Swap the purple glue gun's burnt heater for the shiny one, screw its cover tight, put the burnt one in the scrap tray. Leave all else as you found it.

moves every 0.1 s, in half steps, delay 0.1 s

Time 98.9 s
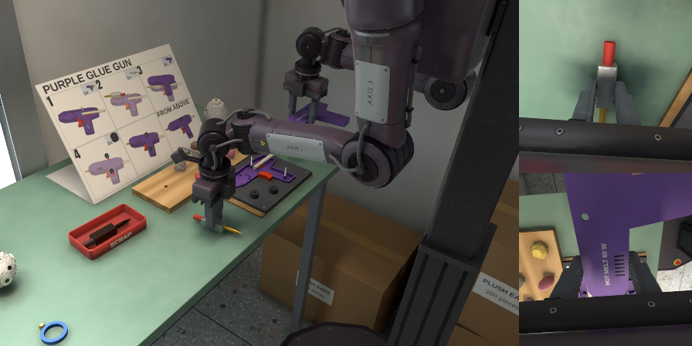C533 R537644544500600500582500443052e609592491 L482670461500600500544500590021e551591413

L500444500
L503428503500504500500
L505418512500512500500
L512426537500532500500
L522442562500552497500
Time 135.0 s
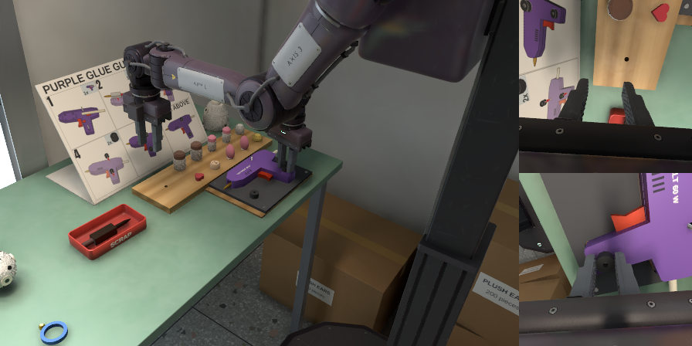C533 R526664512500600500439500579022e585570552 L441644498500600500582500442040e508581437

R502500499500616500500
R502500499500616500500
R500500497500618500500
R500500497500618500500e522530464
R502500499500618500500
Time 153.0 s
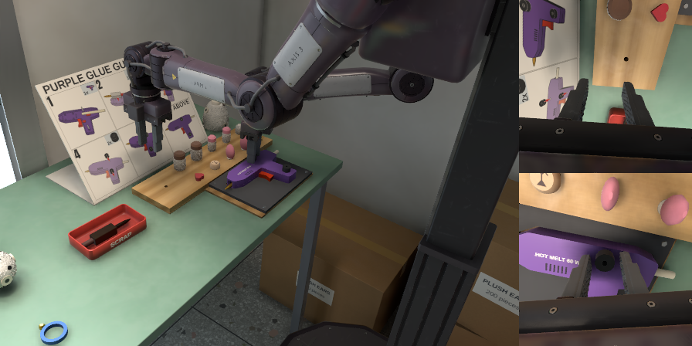C533 R504664523500600500528500596034e589592499 L441644498500600500582500442040e508581437

R503498500500384500500
R503498500500382500500
R503498500498384501500
R502498499498384501500
R500498500500384500500
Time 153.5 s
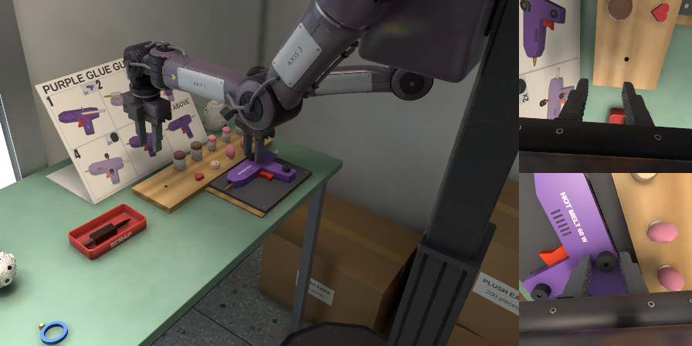C533 R504664523501600500430500571034e591592504 L441644498500600500582500442040e508581437

R500500500500384500500
R502498499498384501500
R504498499499384498500
R502498499500384500500
R502500499498384501500
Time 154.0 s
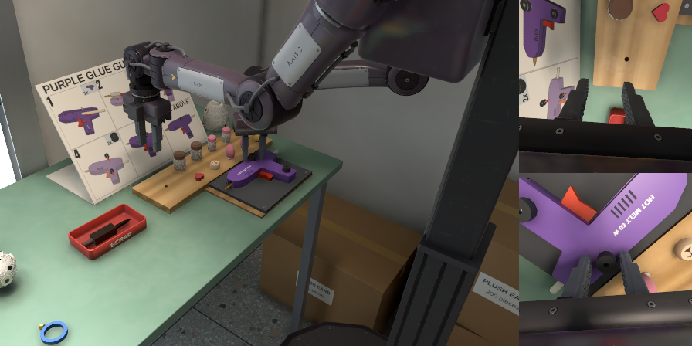C533 R504664523500600501406500467034e590591510 L441644498500600500582500442040e508581437

R502498499499384498500
R502498499499384498500
R500498500500384500500e469480554
R502498499500384500500
R503498500499384498500
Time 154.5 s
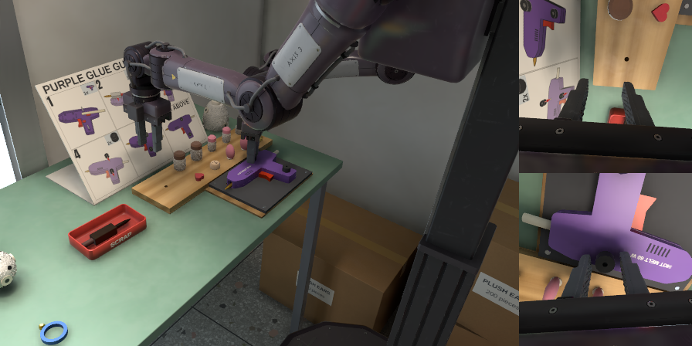C533 R504664523499600501489500401034e585588522 L441644498500600500582500442040e508581437

R502500499499384498500
R502498499500384500500
R502498499500384500500
R502498499500384500500
R502498499500384500500
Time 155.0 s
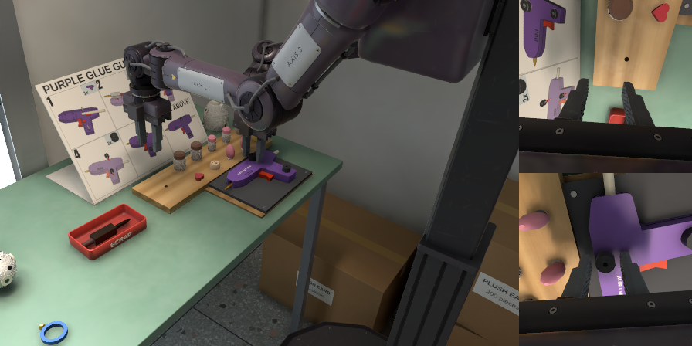C533 R504664523500600500585500447034e579581535 L441644498500600500582500442040e508581437

R502498499499384498500
R502498499499384498500
R502498499498384501500
R502498499498382501500
R502496499500382500500
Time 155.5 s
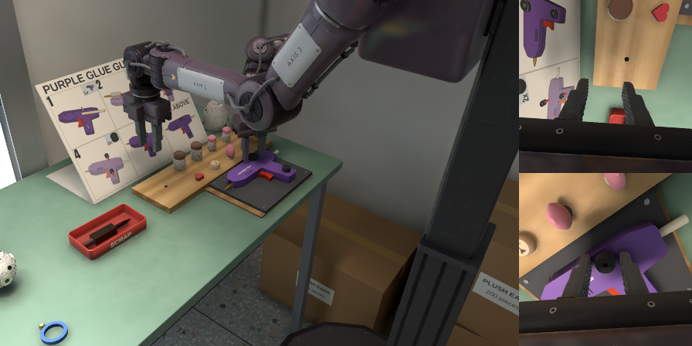C533 R504664523500600500585500553034e574573544 L441644498500600500582500442040e508581437

R502496499500384500500
R502498499500384500500
R502498499500384500500
R502498499500384500500
R502498499500382500500
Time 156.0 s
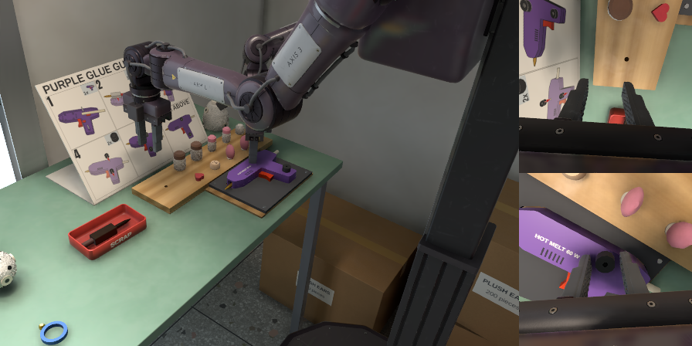C533 R504664523500600500489500599034e568564549 L441644498500600500582500442040e508581437

R502498499500382500500
R502498499499384498500
R502498499499384498500
R502498499498392501500
R502498499498414501500
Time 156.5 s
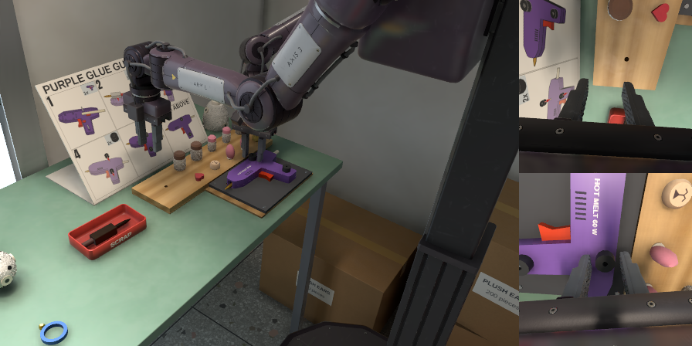C533 R504664523501600500406500533034e561556551 L441644498500600500582500442040e508581437

R502498499500432500500e468466495
R500498497500440500500e457452492
R499496498500452500500e457452489
hold
R504498499500496500500
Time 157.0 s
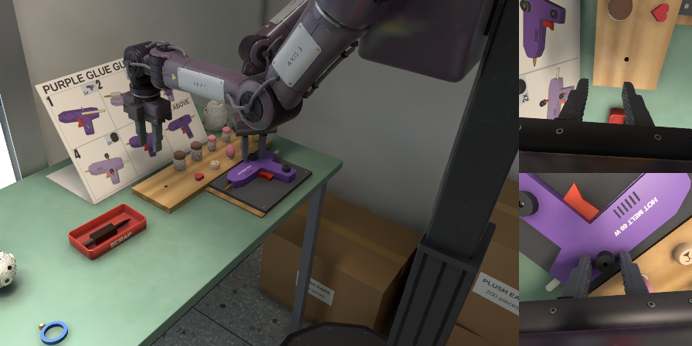C533 R504664523500600500405500468034e553545551 L441644498500600500582500442040e508581437

R504500499500500500500
hold
R502498499
R502498499500500500478
R502498499
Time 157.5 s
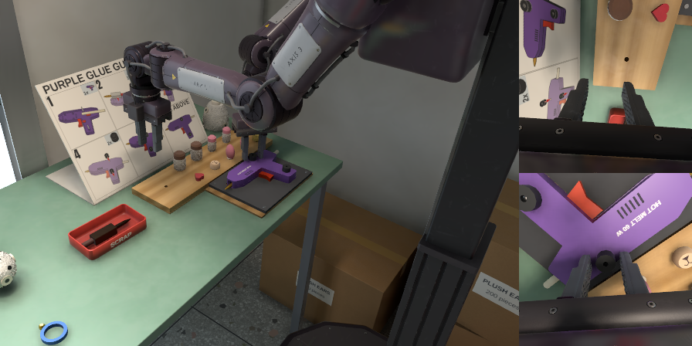C533 R504664523500600500406500466034e552544551 L441644498500600500582500442040e508581437

R502498499
hold
hold
hold
R502498499500522500500
R502498499500570500500
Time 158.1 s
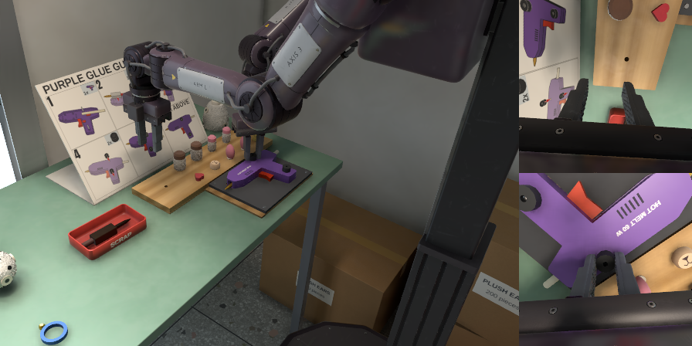C533 R504664523500600500406500466022e552544551 L441644498500600500582500442040e508581437

R502498499500606500500
R504498499500616500500
R504498499500616500500
R502498499500616500500
R502498499500616500500
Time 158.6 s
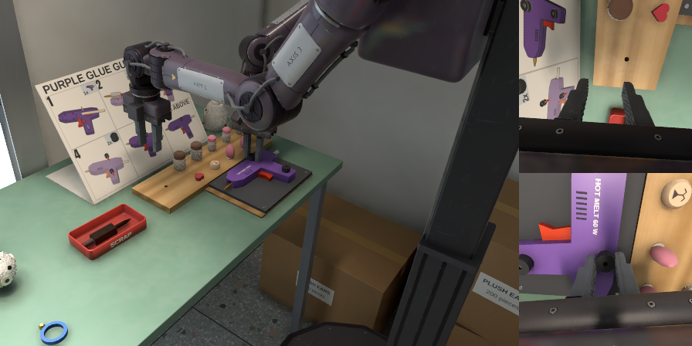C533 R504664523500600500416500554022e558552552 L441644498500600500582500442040e508581437

R502498499500618500500
R502498499500618500500
R502498499500618500500
R503498497500616500500
R503498497502616499500
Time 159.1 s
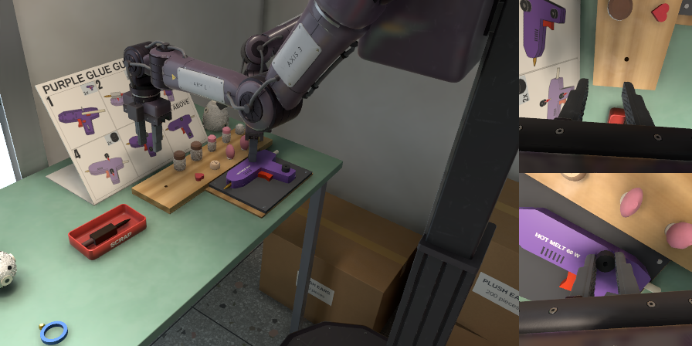C533 R504664523500600500501500600022e565561551 L441644498500600500582500442040e508581437

R502498499502618499500
R502498499500618500500
R502500499500616500500
R502500499500616500500
R502498499500618500500
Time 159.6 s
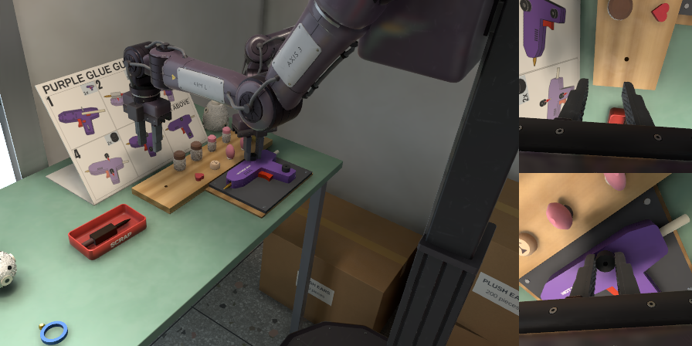C533 R504664523500600500595500533022e571569547 L441644498500600500582500442040e508581437

R503498500500618500500
R504498499500618500500
R504498499500616500500
R503498500500616500500
R503500500500616500500
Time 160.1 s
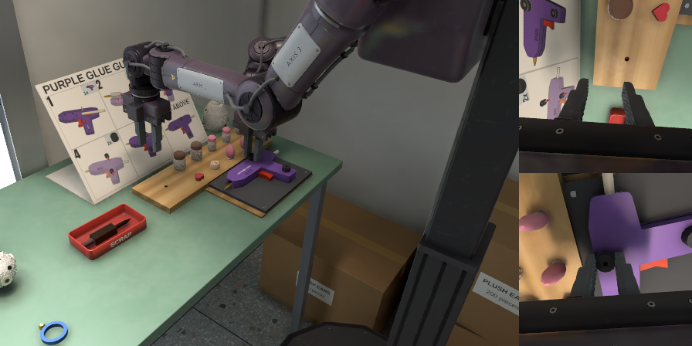C533 R504664523499600500570500429022e577577540 L441644498500600500582500442040e508581437

R503500497500618500500
R503498497500618500500
R503498497500616500500
R503498497500616500500
R503498497500616500500
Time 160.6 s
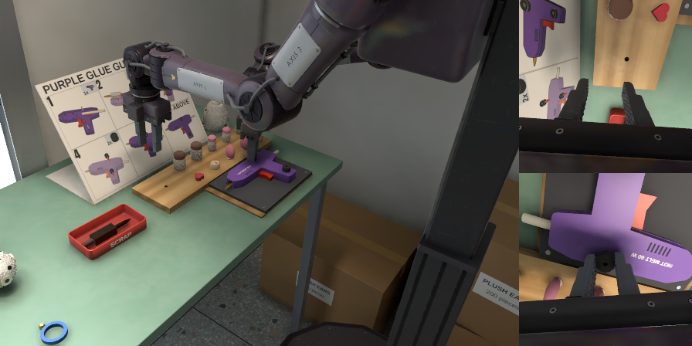C533 R504664523500600500466500406022e582584529 L441644498500600500582500442040e508581437

R503498497500616500500
R503498497500618500500
R503498497500618500500e513512459
R503498497500618500500
R502498496500616500500
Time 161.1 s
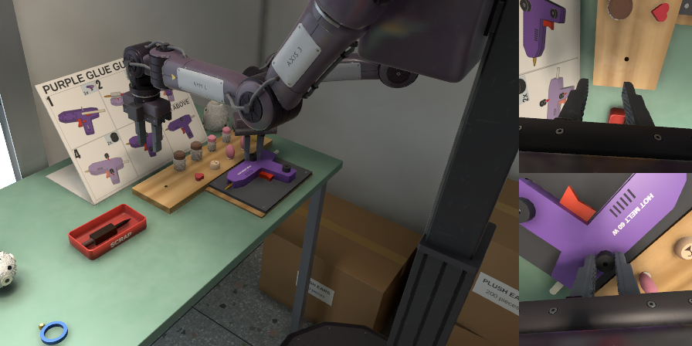C533 R504664524500600500400500490022e588590516 L441644498500600500582500442040e508581437

R502498496502616499500
R500498497502616499500
R500498497500616500500
R500498497500614500500
R500498497500612500500
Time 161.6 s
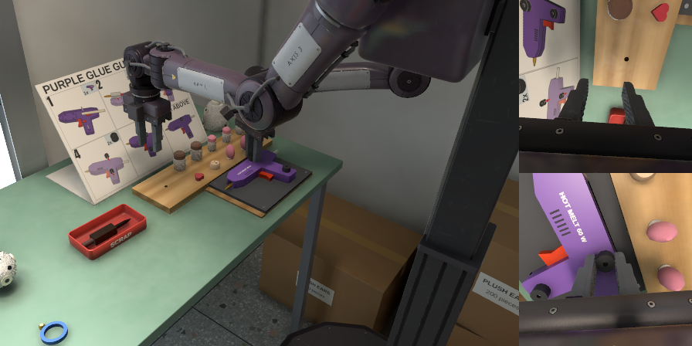C533 R504664524500600500448500585022e591592506 L441644498500600500582500442040e508581437

R499498498500612500500e484500471
R500498497500598500500e475496469
R500498497500554500500
hold
hold
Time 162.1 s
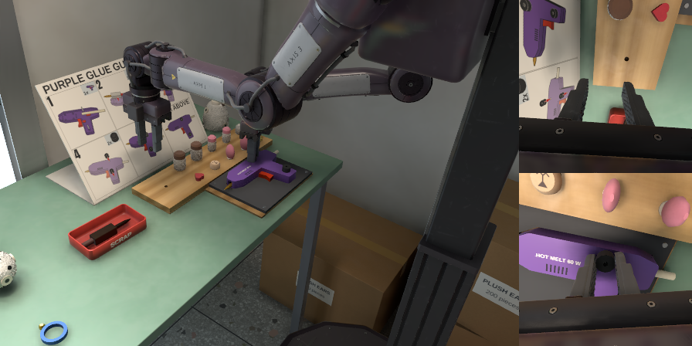C533 R504664523500600499532501595022e589591499 L441644498500600500582500442040e508581437

hold
hold
hold
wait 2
R500498500501500502512
hold
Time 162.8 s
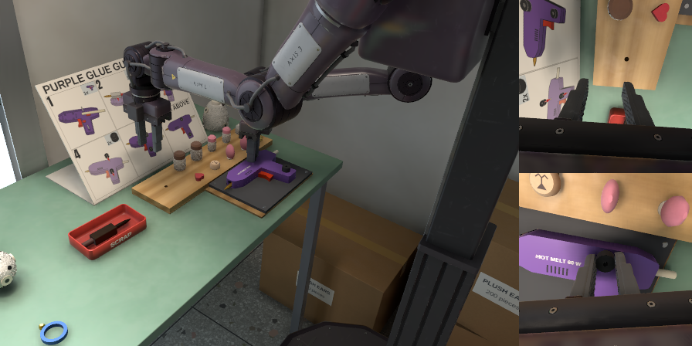C533 R504664523500600499533501595022e589591499 L441644498500600500582500442040e508581437

hold
hold
R502498499500486500500
R502498499500442500500e493500501
R503498500500400500500
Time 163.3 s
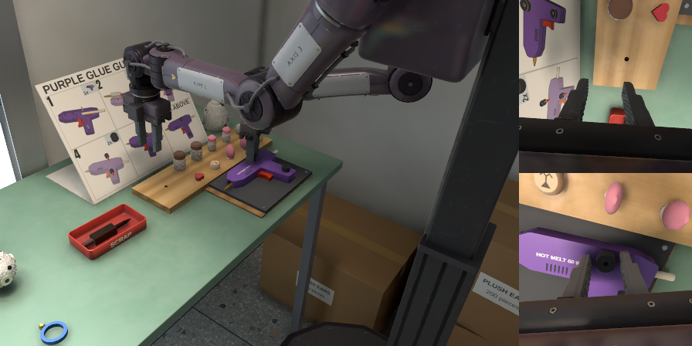C533 R504664523500600500523500597034e589591499 L441644498500600500582500442040e508581437

R502500499500384500500
R504500499500382500500
R503498500500384500500
R503498500500384500500
R502498499498384501500
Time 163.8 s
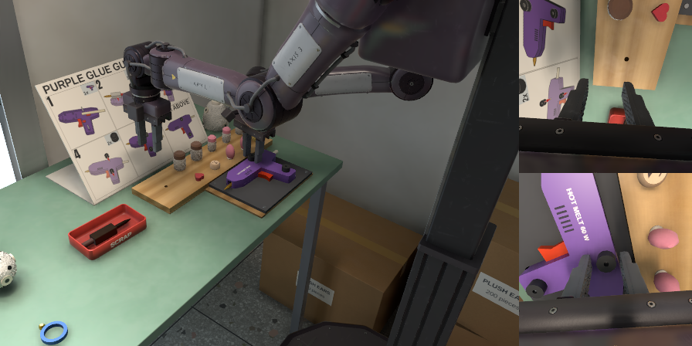C533 R504664523500600501423500564034e591592503 L441644498500600500582500442040e508581437

R500498500498384501500
R500498500500384500500
R502498499500384500500
R504500499499384498500e481492536
R502498499499384498500
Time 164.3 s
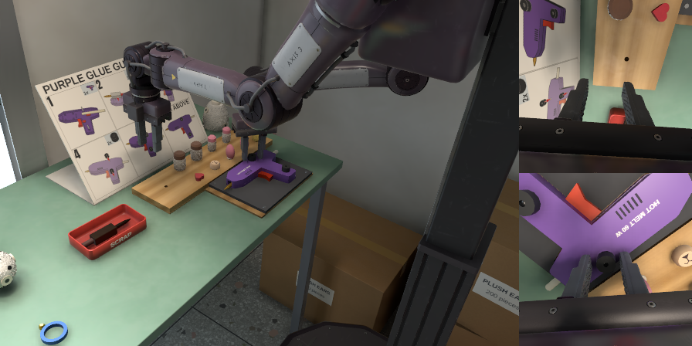C533 R504664523500600501409500459034e591591509 L441644498500600500582500442040e508581437

R501498502500384500500
R502498499498384501500
R502500499499384498500
R502498499499384498500
R502498499500384500500
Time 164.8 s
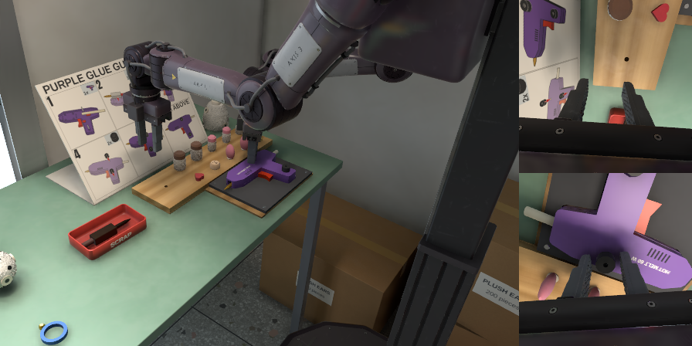C533 R504664523500600500498500400034e586588521 L441644498500600500582500442040e508581437

R503498500500384500500
R502498499499386498500
R502498499499384498500
R502498499500384500500
R502498499500384500500e473464543
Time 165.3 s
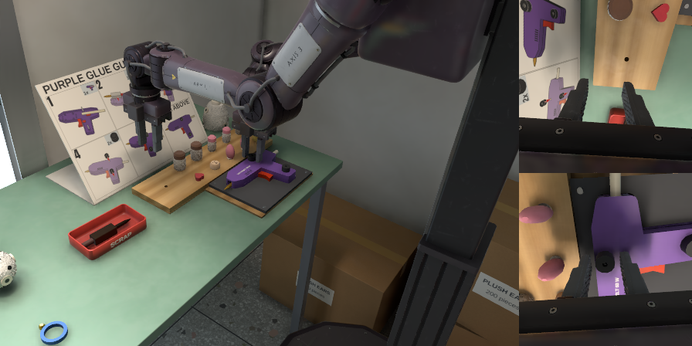C533 R504664523500600500589500455034e579581534 L441644498500600500582500442040e508581437

R502498499500384500500
R503498500500384500500
R502498499497384500500
R502498499498384501500
R500498497500384500500
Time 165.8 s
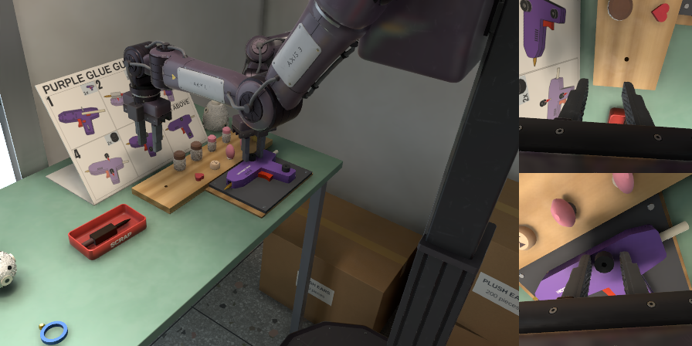C533 R504664524500600500580500560034e573572544 L441644498500600500582500442040e508581437

R502498499500382500500
R502496499500384500500
R502498499500384500500
R502498499500382500500
R502498499500382500500
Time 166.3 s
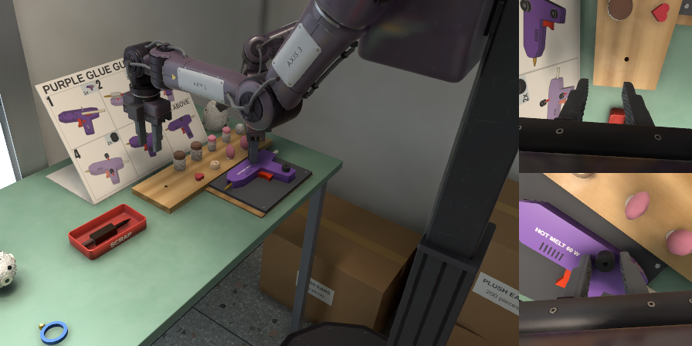C533 R504664523500600500480500598034e567564549 L441644498500600500582500442040e508581437

R502498499500384500500
R502498499499384498500
R502496499499382498500
R500496497498390501500
R500498497498412501500
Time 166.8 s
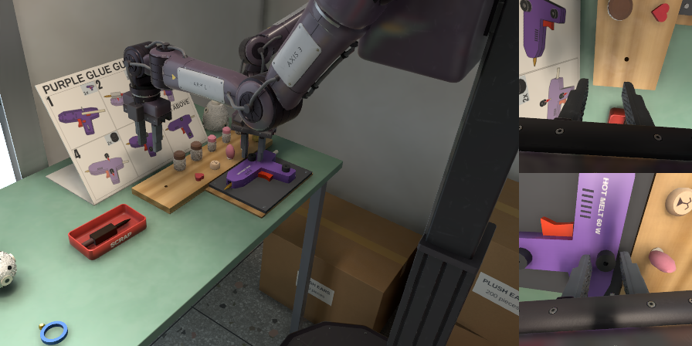C533 R504664523500600500403500525034e561555551 L441644498500600500582500442040e508581437

R502498499500432500500e468466495
R502498499500440500500e464458494
R502498499500450500500e460456489
R502498499500474500500
hold
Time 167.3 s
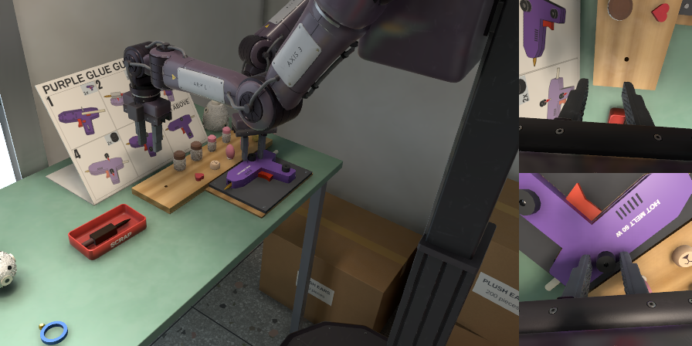C533 R504664523500600500406500466034e553545551 L441644498500600500582500442040e508581437

hold
hold
hold
R504500499
hold
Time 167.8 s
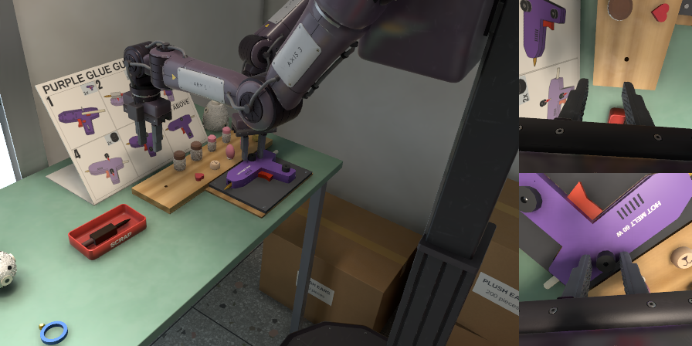C533 R504664523500600500406500466034e552544551 L441644498500600500582500442040e508581437

hold
hold
R502498499500500500478
hold
hold
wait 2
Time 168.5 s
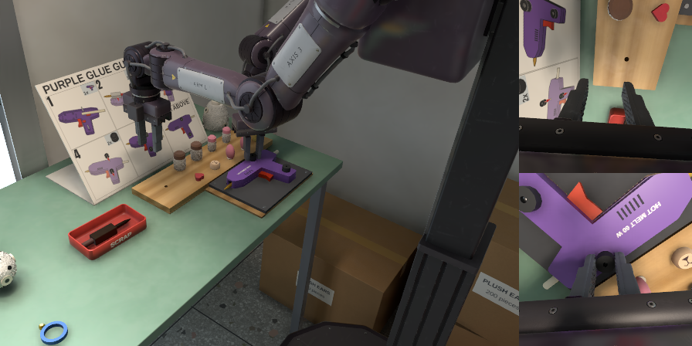C533 R504664523500600500406500466022e552544551 L441644498500600500582500442040e508581437

hold
R503498497500518500500
R503498497500564500500
R503498500500602500500
R503498500500616500500
R504498499500618500500
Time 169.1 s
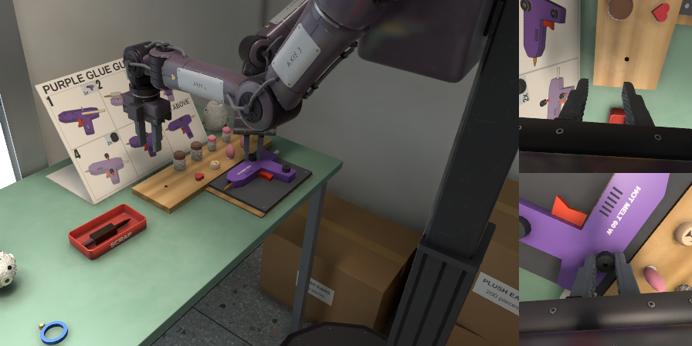C533 R504664523500600500400500498021e555548552 L441644498500600500582500442040e508581437

R504498499500618500500
R503500500500618500500
R503500500500616500500
R504498499500616500500
R503498497500618500500
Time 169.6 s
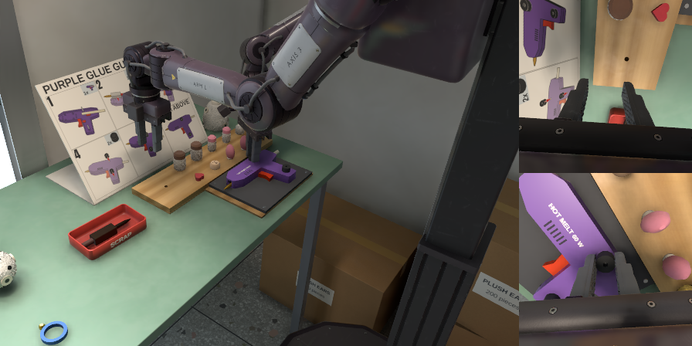C533 R504664523500600500465500594021e562557552 L441644498500600500582500442040e508581437

R502500499500618500500
R503498497500616500500
R503498497500616500500
R502500499500618500500
R502500499500618500500
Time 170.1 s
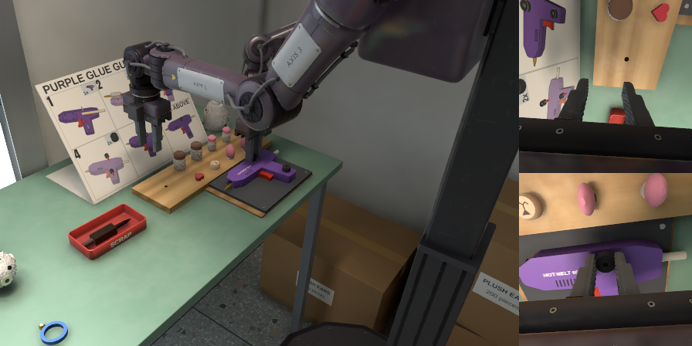C533 R504664523500600500570500572021e569565549 L441644498500600500582500442040e508581437

R503498497500616500500
R503498497500616500500
R503500500500616500500
R503500500500616500500
R503498497500618500500
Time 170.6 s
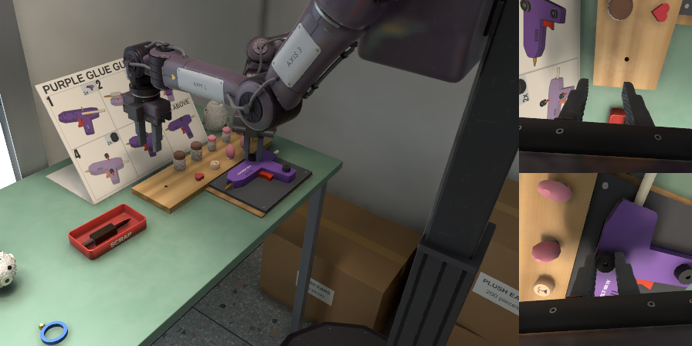C533 R504664523500600500595500468021e574573543 L441644498500600500582500442040e508581437

R503498497500618500500
R502498499500616500500
R503498497500616500500
R503498497500618500500
R502500499500618500500
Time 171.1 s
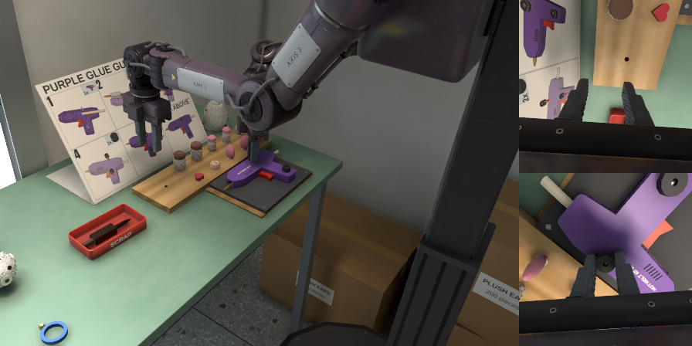C533 R504664523500600500513500401021e580581535 L441644498500600500582500442040e508581437

R502498499500616500500
R503498497500616500500
R502500499500618500500
R502500499500616500500
R503500497500616500500
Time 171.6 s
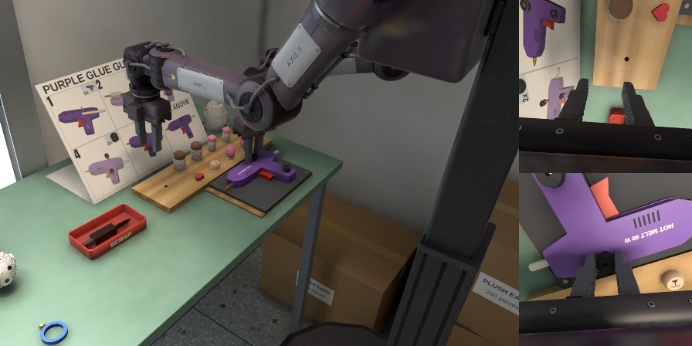C533 R504664523500600500416500446021e585588521 L441644498500600500582500442040e508581437

R503500497502618499500
R502500499502618499500e510506468
R503500497502616499500
R503500497500616500500
R503500497500616500500
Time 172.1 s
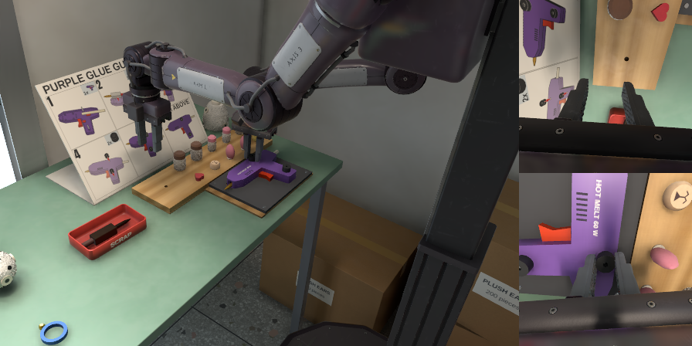C533 R504664523500600500415500552021e590591510 L441644498500600500582500442040e508581437

R503500497502614499500
R502500499502612499500
R502500499500612500500
R503500497500602500500e479498468
R503500497500560500500
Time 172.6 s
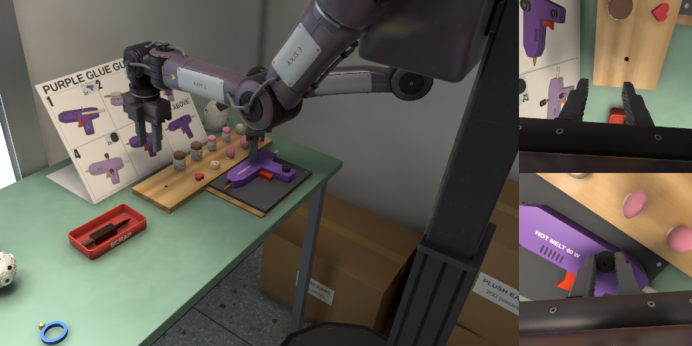C533 R504664524500600500507500600022e591592502 L441644498500600500582500442040e508581437

R503500497500520500500
hold
R503500497502502499500
hold
hold
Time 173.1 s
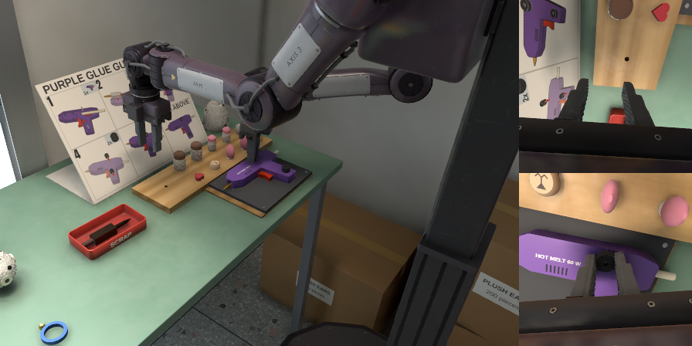C533 R504664523500600500532500595021e589592499 L441644498500600500582500442040e508581437

R503500497500500500519
hold
hold
hold
hold
hold
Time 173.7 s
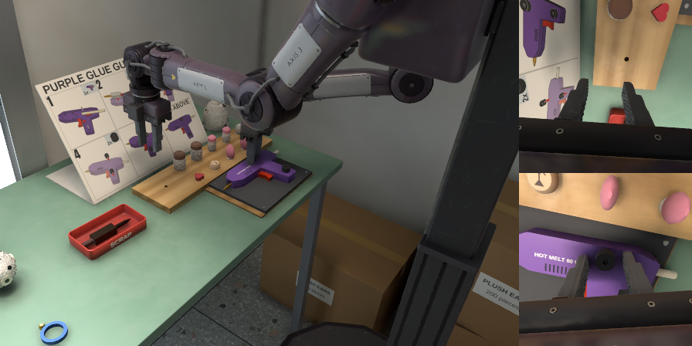C533 R505665523500600499533500594040e590592499 L441644498500600500582500442040e508581437

R498492501
R500474500
R502452499
R503432500e496498517
R501422502e490498526
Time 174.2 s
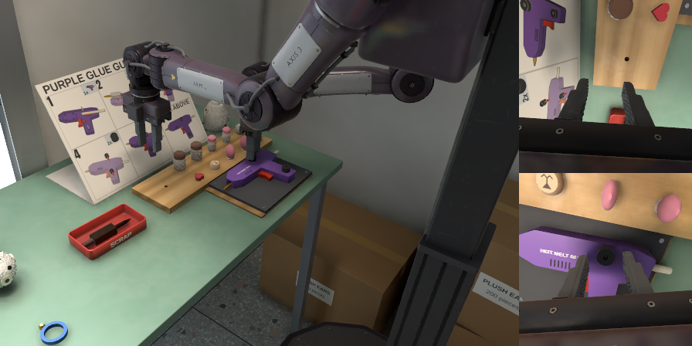C533 R504659523500600500533500594040e591592500 L441644498500600500582500442040e508581437

R500432497e490498532
R502450499e491496530
R502472499
hold
hold
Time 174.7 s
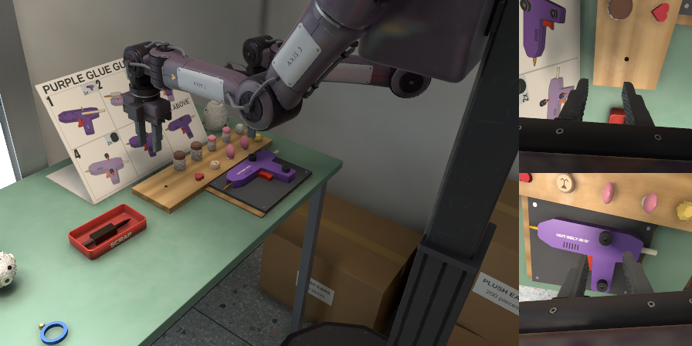C533 R504644523500600500533500595040e590592507 L441644498500600500582500442040e508581437

hold
hold
hold
hold
hold
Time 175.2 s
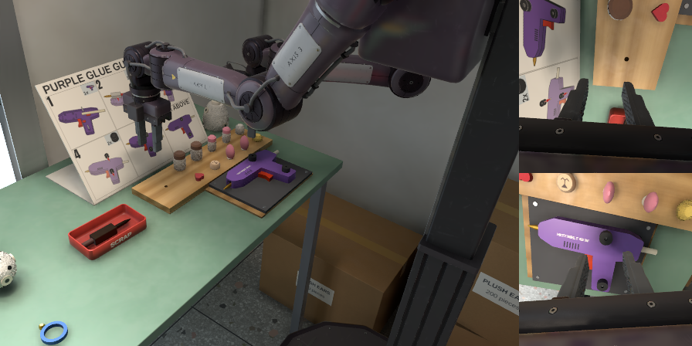C533 R504644523500600500533500595040e590592507 L441644498500600500582500442040e508581437

hold
hold
hold
hold
hold
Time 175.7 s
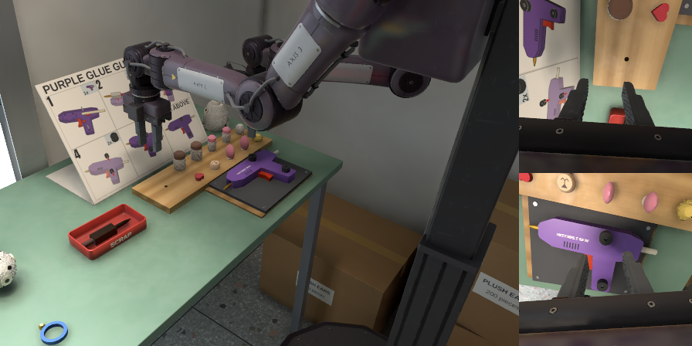C533 R504644523500600500533500595040e590592507 L441644498500600500582500442040e508581437

done
